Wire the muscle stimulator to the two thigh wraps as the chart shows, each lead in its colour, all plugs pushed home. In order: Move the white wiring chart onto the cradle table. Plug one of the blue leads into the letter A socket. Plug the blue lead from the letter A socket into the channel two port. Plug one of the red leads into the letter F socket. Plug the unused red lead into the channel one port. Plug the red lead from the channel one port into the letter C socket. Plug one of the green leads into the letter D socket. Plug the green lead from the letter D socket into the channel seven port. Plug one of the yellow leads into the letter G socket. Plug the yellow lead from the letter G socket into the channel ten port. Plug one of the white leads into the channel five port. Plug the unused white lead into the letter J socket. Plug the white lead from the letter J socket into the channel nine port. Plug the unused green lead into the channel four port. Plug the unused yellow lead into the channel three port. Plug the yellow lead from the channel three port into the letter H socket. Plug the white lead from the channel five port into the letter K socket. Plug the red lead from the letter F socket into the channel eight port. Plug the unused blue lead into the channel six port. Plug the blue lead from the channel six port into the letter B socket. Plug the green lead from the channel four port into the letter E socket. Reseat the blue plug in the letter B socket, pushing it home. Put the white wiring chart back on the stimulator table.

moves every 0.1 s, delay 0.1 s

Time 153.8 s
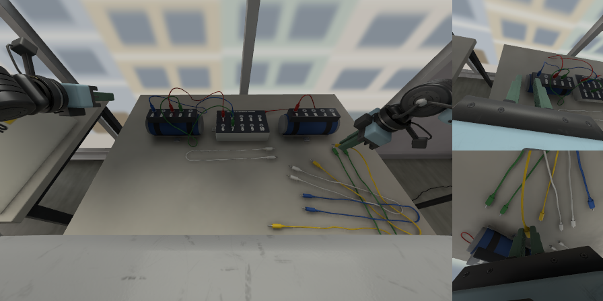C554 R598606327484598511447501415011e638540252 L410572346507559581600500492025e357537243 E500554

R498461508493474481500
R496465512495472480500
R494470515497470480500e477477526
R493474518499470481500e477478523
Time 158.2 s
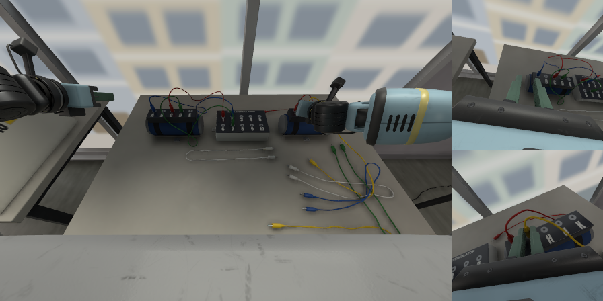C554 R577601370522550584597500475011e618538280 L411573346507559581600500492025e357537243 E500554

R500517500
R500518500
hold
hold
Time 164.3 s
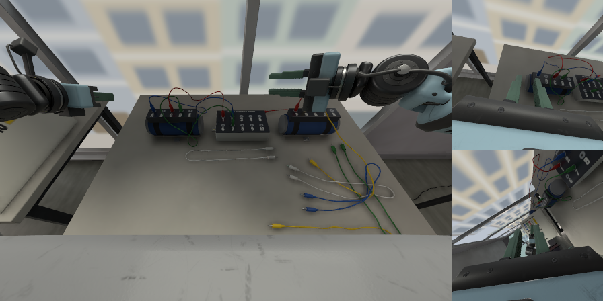C554 R527558340413523544505593462024e631536264 L410573346507559581600500492025e357537243 E500554

R529493530490522517500
R535500529489523515500e504509494
R538508527488524513500e505510493
R541517524486524510500e504510494
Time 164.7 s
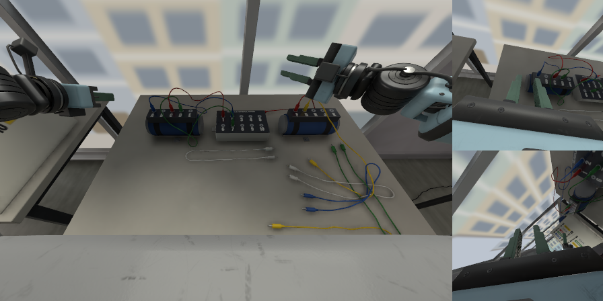C554 R539554353429510569467583455024e633540261 L410572346507559581600500492025e357537243 E500554

R542522520485523508500e504508494
R542533513482522506500e503509495
R541533507482521505500e504507493
R538537500480519503500e503506494
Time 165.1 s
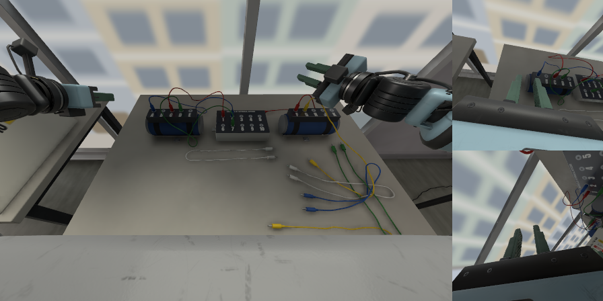C554 R558564361455521587441566454024e635544258 L410572345507559581600500492025e357537243 E500554

R536542494479518502500e503506494
R533544488478516501500e503506494
R529542483477513500500e503505494
R525540478478511500500e502504495
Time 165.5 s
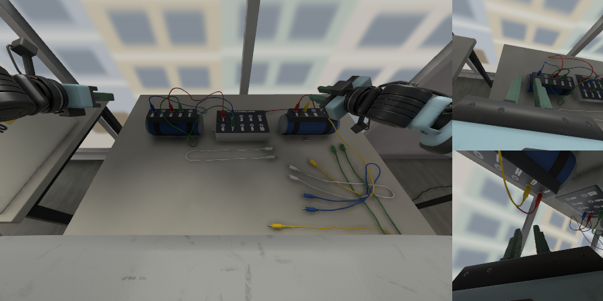C554 R574582359478547585427550453024e637547255 L410573346507559581600500492025e357537243 E500554

R521539474478510500500e502504495
R517536471478508500500e502504495
R513531470479506500500e503503494
R510528468479504500500e503503494
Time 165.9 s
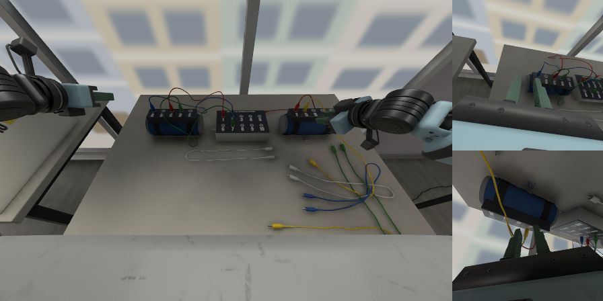C554 R583599348489573567420533451024e638549253 L410572346507559581600500492025e357537243 E500554

R508524468480503501500
R506520470482502501500
R504517471484501501500
R502513473486501501500
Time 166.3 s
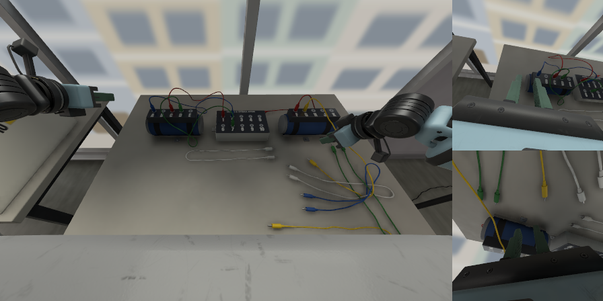C554 R587610334491590544417517447024e639550251 L410573346507559581600500492025e357537243 E500554

R501510476487500501500
R501508480489500501500
R501506483491500501500
R500505486493499501500
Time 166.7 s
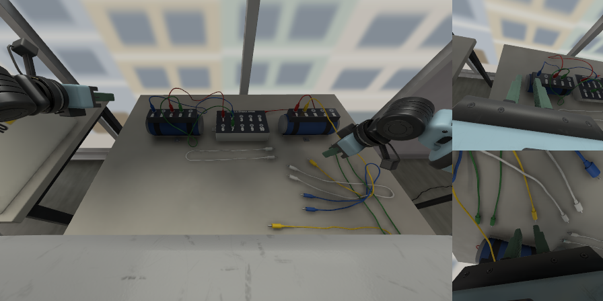C554 R588615324490596526416506446024e640550249 L410573346507559581600500492025e357537243 E500554

R500503490495499501500
R500501494496500500500
R500500497
hold
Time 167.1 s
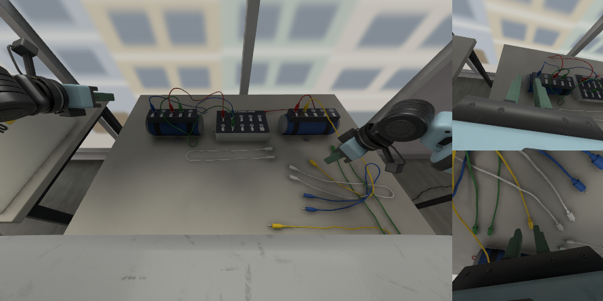C554 R588616319489598517417500445024e640550249 L410573346507559581600500492025e357537243 E500554

hold
R500501501
R498505502502500502500
R496510503505500504500
R494516506510501506500
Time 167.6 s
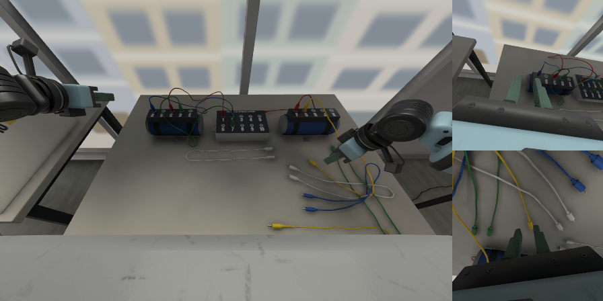C554 R587617319488598518417500445024e640551249 L410573346507559581600500492025e357537243 E500554

R492521509514501509500
R491522509515500510500
R493521508514500509500
R495519506508501506500
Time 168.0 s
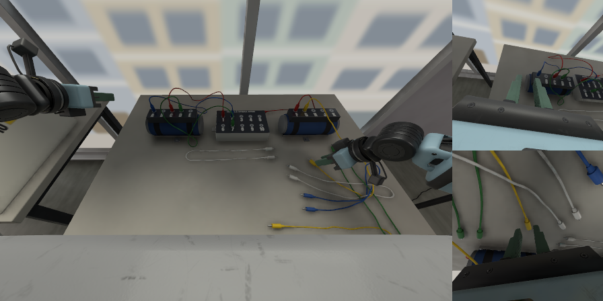C554 R584625322477591535416500446024e641553244 L410573346507559581600500492025e357537243 E500554

R497516504503500502500
R497511503
R499507502
hold
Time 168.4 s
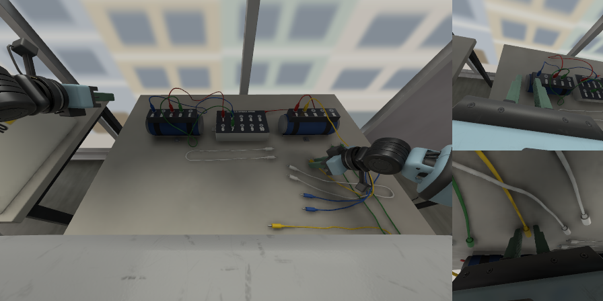C554 R583632324473586542416500446024e641556244 L410573346507559581600500492025e357537243 E500554

R499505501500501500475
hold
hold
hold
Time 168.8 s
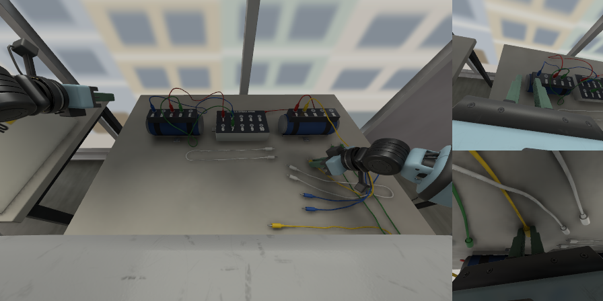C554 R582632324472586543416500446012e641556244 L411573346507559581600500492025e357537243 E500554

R501505502499500499500
hold
hold
hold
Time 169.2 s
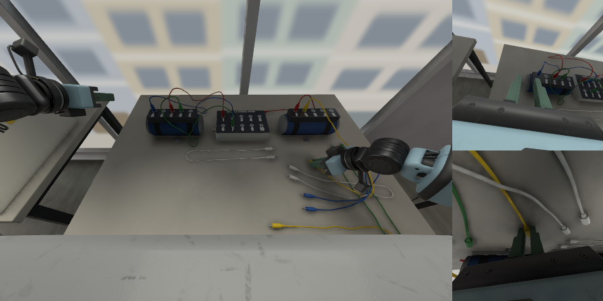C554 R582632324472586542416500446011e641556245 L411573346507559581600500492025e357537243 E500554

R502495499498500498500
R502483497495500497500
R503465495489500493500
R504454492484499489500
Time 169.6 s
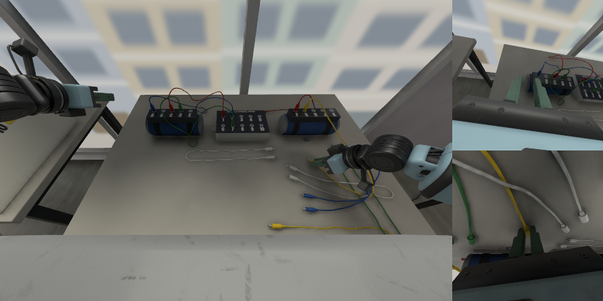C554 R583628324474588540416500446011e641555244 L410573346507559581600500492025e357537243 E500554

R503446492482494487500
R500445495483489488500
R495448499486481488500
R491454503488475488500e481481537
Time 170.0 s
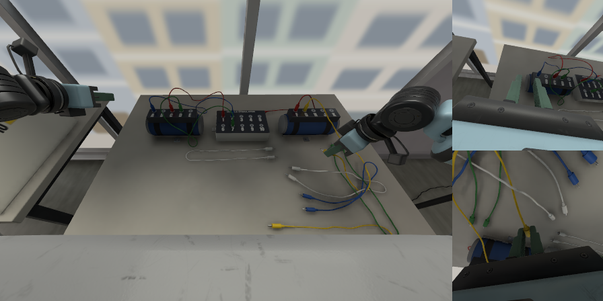C554 R584607321488598516421500439011e638549252 L410573346507559581600500492025e357537243 E500554

R488460508489472487500e476478540
R486465511491470486500
R483471514493469485500
R481477516494468485500e467479535
